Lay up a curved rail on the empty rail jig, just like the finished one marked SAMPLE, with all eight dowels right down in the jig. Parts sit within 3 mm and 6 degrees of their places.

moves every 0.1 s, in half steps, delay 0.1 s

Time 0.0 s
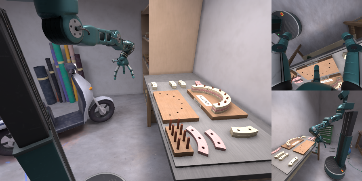C525 R471589510500600500582500557148t500416653i573542653m427542653e464513460

hold
R506500501t500506500i495497500m505497500
R516502500503500500500t500512500i490494500m510494500e508502494
R517504499503500500500t500511500i490494500m510494500
R510500499503500500500t500509500i491495500m509495500
Rt500506500i491495500m509495500
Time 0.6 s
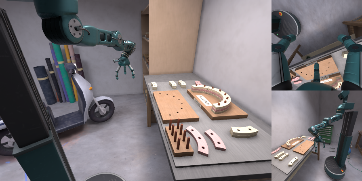C525 R473589510500600502582499557128t500428653i562536653m438536653e465514460

Rt500505500i491495500m509495500
Rt500505500i491495500m509495500
Rt500507500i491495500m509495500
R503502500t500508500i491495500m509495500
R507506502503498500500t500508500i490494500m510494500
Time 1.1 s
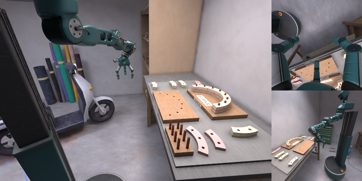C525 R474589510500600502582499557098t500439653i548528653m452528653e466513460

R514508504507494502500t500508500i490494500m510494500
R518510506510492502500t500508500i490494500m510494500
R522514505513492503500t500508500i490494500m510494500
R528518505515492503500t500509500i489494500m511494500
R534520506517488502500t500512500i489494500m511494500e518528485
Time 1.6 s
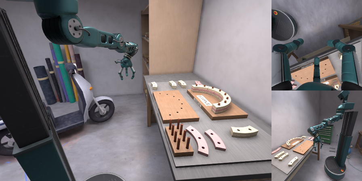C525 R478592512498599510579496562070t500450653i535520653m465520653e468517458

R537522503520486502500t500512500i489493500m511493500e520540481
R540524501521484503500t500513500i489493500m511493500e521540475
R544524500525482502500t500513499i494497499m506497499
R546524496527480501500t500513499i494497499m506497499
R549524490527478501500t500513500
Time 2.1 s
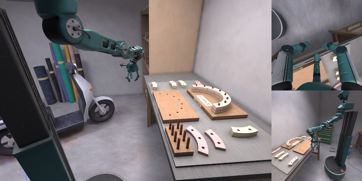C525 R490599513492594532568482571033t500472652i520512652m480512652e474531450

R550524485528476500500t500506498i489494496m511494496
R549524477531474497500t500501500i499500500m501500500
R546522467530472496500t500501500i500500501m500500501
R543520458530470493500t500512496i490494494m510494494
R541520450532468492500t500500501i501501501m499501501
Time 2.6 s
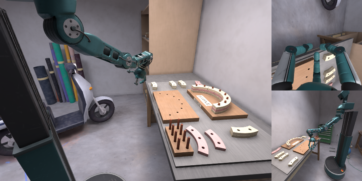C525 R502604506483583553548459578018t500481651i514508651m486508651e480545437

R535520439531466490500t500501500i498499500m501499500
R530516430531464487500t500496503i507504504m493504504
R523516418530462486500t500499501
R514514410528460484500
R505514402526460481500
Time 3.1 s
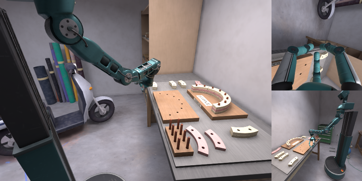C525 R509608486471568567514434574022t500480653i516509652m484509652e479562418

R496514392523458478500
R485512385520456478500
R477510381516456476500
R467510376515454474500
R457508374511454473500
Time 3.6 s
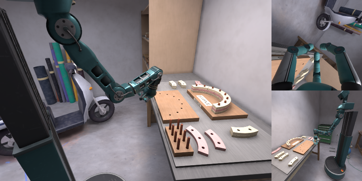C525 R505611455458564565471423557023t500480653i517510653m483510653e467576398

R449506373507452474500
R442504371504452473500
R438502372500454472500
R436498374495456473500
R442494368490460472500
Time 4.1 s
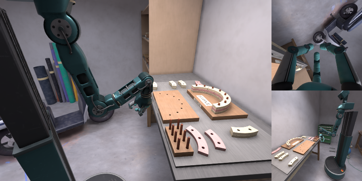C525 R489612419453575547432435535023t500480653i517510653m483510653e446583383

R458492363483472473500
R487490365478494477500
R517492374476516481500
R538496380477534485500
R548496382480546488500
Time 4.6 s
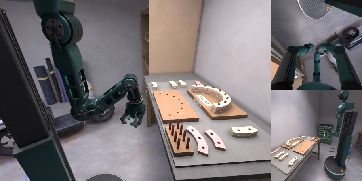C525 R488610384470590532422458547023t500480653i517510653m483510653e435584381

R548496379481550490500
R538496374481552493500
R526494372482552494500
R511490373482550494500
R500488375481548495500
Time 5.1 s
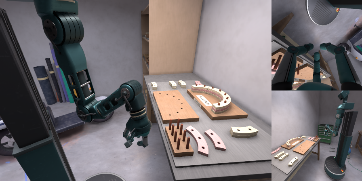C525 R496609350491596527451472582023t500480653i517510653m483510653e443583377

R488488380482546497500
R479488385483542498500
R471488391484540500500
R465486399484538500500
R460486408484536500500
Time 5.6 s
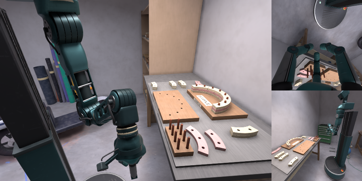C525 R491606323500599516482484597023t500480653i517510653m483510653e447582370

R458486418486532502500
R458486428488528502500
R459488438490526503500
R459488445490522503500
R463490455491518502500
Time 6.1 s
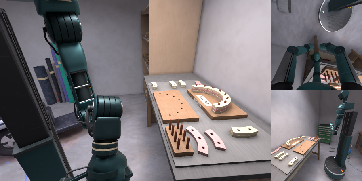C525 R478602301501600504511496599023t500480653i517510653m483510653e448581362

R468492464493516501500
R474494472494512502500
R481494480497508503500
R488496489498506501500
R493498495
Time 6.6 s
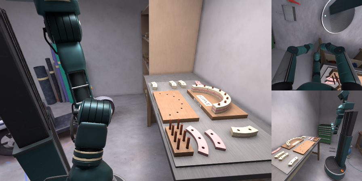C525 R471601294500600501521499598023t500480653i517510653m483510653e448580359

hold
hold
hold
B503500503
B511500511
B523500523
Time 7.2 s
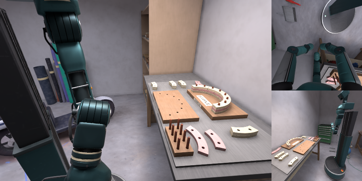C525 R472601295500600500521500598023t500480653i517510653m483510653e450580360

B536501536
R509500508 B547502547
B555503554
B560503558
B563504561
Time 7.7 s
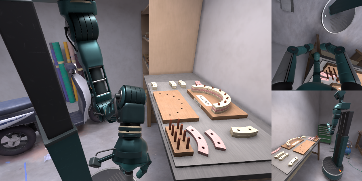C525 R498601315500600501508499600023t500480653i517510653m483510653e465580376

B565504563
B564504561
B559503557
B552503550
B543502542
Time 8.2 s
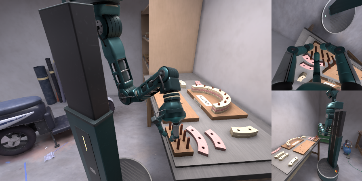C525 R536601362499600500483500599023t500480653i517510653m483510653e491580415

B533501531
B521501519
B510501508
R498500491 B511501502
B523501500
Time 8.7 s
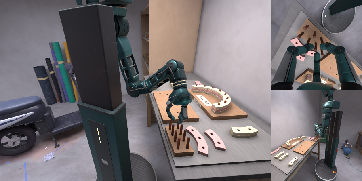C525 R546601380500600500475500597023t500480653i517510653m483510653e496580427

R501500502 B537500499
B543500497
B540500498
B528500499
hold
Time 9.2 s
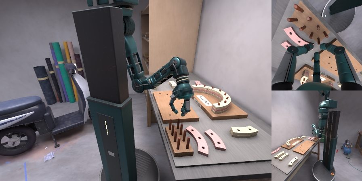C525 R555601396500600500474500597023t500480653i517510653m483510653e504580441

hold
hold
hold
hold
hold
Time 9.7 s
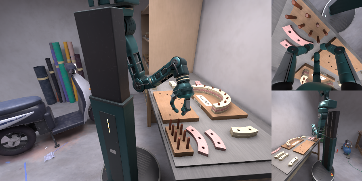C525 R555601396500600501475499597023t500480653i517510653m483510653e505580443

hold
hold
R495504494
R494510499
R498522504
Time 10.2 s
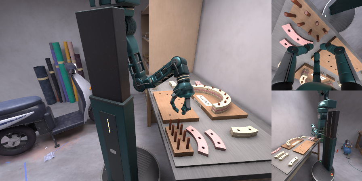C525 R555601396500600500475500597023t500480653i517510653m483510653e505580444

R501530504
R500528500
R499518498499502498500
R499510498
hold
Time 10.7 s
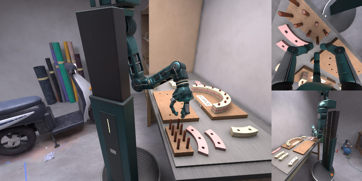C525 R555607397500600500475500597023t500480653i517510653m483510653e502581446

hold
hold
hold
hold
R496502501
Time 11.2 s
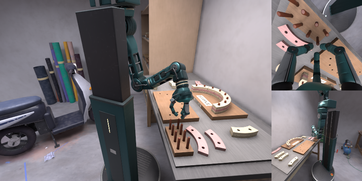C525 R555607397500600500476500597023t500480653i517510653m483510653e502581446

R494504502
R494510502500498500500
R497520503
R498532501
R500538500
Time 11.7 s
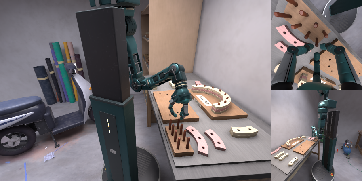C525 R554610397500600500475500597023t500480653i517510653m483510653e500582447

R498536501
R498530501t500503500i497498500m503498500
R500520500t500505500i495497500m505497500
R500512500t500505500
Rt500505500i495497500m505497500
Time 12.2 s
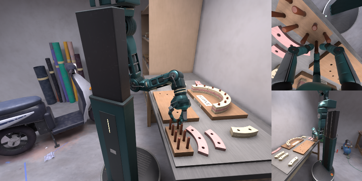C525 R554618397500600500475500597018t500483653i515509653m485509653e497582449

Rt500503499i496498498m504498498
Rt500512494i485491491m515491491
Rt500517490i478487485m522487485
Rt500517490m521488485
Rt500518490i478487484m523487484
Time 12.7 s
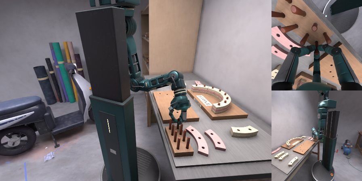C525 R554619397500600500475500597007t500488651i510506652m490506652e497582449

R500498500i477487483m523487483
R500486500t500518489
R500468500
R501444507501498502500
R501430523501492502500
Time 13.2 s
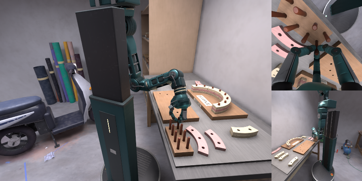C525 R554614397500600500475500597006t500489651i510505651m490506651e499582448

R501444551500480500500t500519489i476486482m524486482
R501468580500468500500
R500488609501456502500
R499496633501450502500
R497500646501446502500
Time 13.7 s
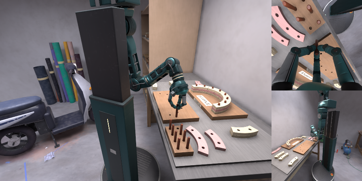C525 R554604417500600499449500586006t500489651i509505651m490505651e493583454

R496502652503444500500
R493502654503444500500
R490502657503444500500
R489500658503442500500
R487502662503442500500
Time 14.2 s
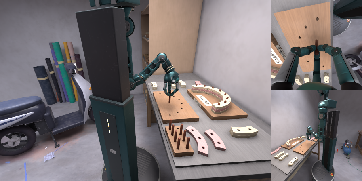C525 R552604459500600499413501549006t500489651i509505651m490505651e484584458

R484502662503444500500
R480502657504446502500
R479500640504452502500
R480500616504462502500
R486500580503474500500
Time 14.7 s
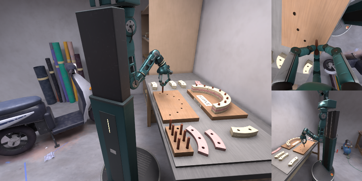C525 R547604499500600499400500503006t500489651i509505651m490506651e490583464

R493500545503486500500
R500500518503494500500
hold
R500500500
hold
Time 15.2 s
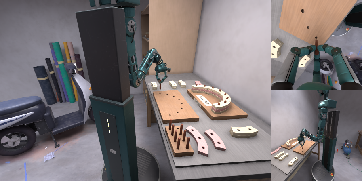C525 R546604507500600500400500493006t500489651i509505651m490506651e492583466

hold
hold
R501514502
R502528506
R501534504
R501534502
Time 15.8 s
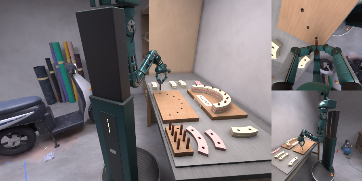C525 R546608508500600500400500493006t500489651i509505651m490506651e490583464

R500530500
R499524498
R500518500
R500514500
R500508500
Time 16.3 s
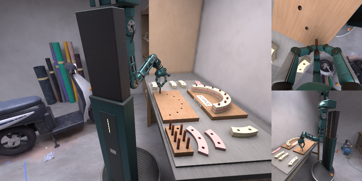C525 R546614508500600500400500493006t500489651i509505651m490506651e488584462

hold
R500500500
hold
hold
R500506500
R500512500
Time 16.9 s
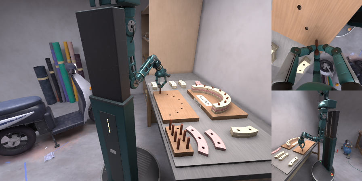C525 R546616508500600500400500493006t500489651i509505651m490506651e488584462

R500516500
R500516500
R500514500
R500510500t500514493i482489488m518489488
Rt500505498i493496497m507496497
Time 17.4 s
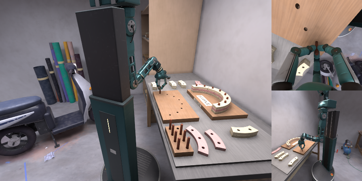C525 R546619508500600500400500493006t500488651i510506651m490506651e487584461

R500500500t500499500i501500500m499500500
hold
Rt500499499i501501499m499501499
Rt500498499i502501499m498501499
Rt500495500i505503500m496503500
Rt500494501m495503501
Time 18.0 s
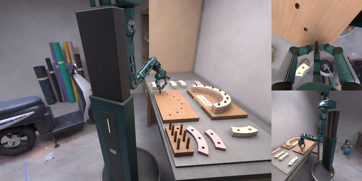C525 R546619508500600500400500493014t500484651i513507651m487507651e487584461

Rt500496501
Ri502501501
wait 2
R500496500
R500482500
R500466500
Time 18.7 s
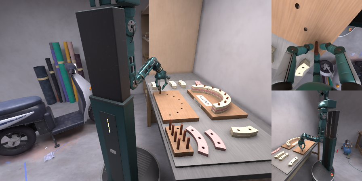C525 R546619508500600500400500493022t500480652i517510653m483510652e487584461

R501450494500504500500
R502444483500508500500
R506462451498518501500
R508484415498530501500
R508496376500542500500
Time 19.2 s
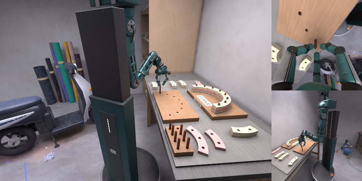C525 R547608501500600500400500503022t500480652i517510653m483510652e488584461

R508500350500552500500
R505500337498558501500
R502500334497562500500
R499500337497562500500
R495502338497562500500
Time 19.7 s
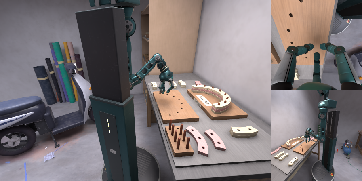C525 R548607464500600501412499547022t500480652i517510653m483510652e479584456

R492500337497562500500
R489500340496560501500
R488500346496560501500
R486500353496560501500
R486500371496554501500
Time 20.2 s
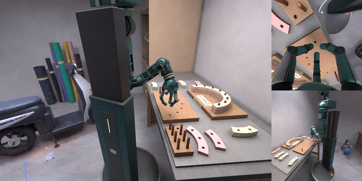C525 R545607417500600502456498590022t500480652i517510653m483510652e488584455

R487500397496544501500
R491500430497530500500
R495500460497516500500
R499500483
R500500497497502500500
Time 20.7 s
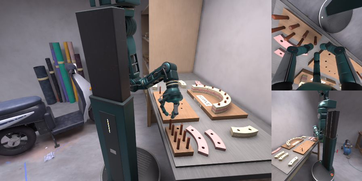C525 R543608397500600501484499599022t500480652i517510653m483510652e495583449

hold
R500500500
hold
hold
hold
R502510499
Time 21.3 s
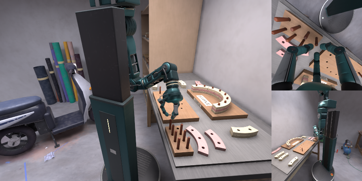C525 R543608397500600500484500599022t500480652i517510653m483510652e494583449

R500524497
R499534498
R500540500
R500538500
R500530500t500502500i497498500m502499500
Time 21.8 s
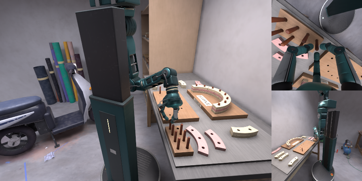C525 R543616396500600500484500599022t500480652i517510653m483510652e492583451

R500518500t500504500i495497500m504498500
R498512501t500504500
Rt500504500i495497500m504498500
Rt500504500m504498500
Rt500504500m504498500
